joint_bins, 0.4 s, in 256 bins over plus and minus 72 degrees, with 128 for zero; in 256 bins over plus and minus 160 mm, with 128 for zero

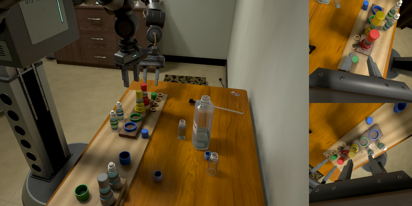R joints 113 -1 -118 103 -58 16 31, 467 -18 181, 0 0 -100, -33 -95 0, 46. L joints 90 41 -113 112 -36 -2 -103, 488 139 95, 9 -53 -84, -99 -17 1, 41. Torso joints 705. Base. Camera 794 -728 590, -26 79 -55, 95 31 -2

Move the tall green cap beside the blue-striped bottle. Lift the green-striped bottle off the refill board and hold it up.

128 142 120 152 133 113 110 108 137 100 121 116 98 130 149 95 127 128 128 128
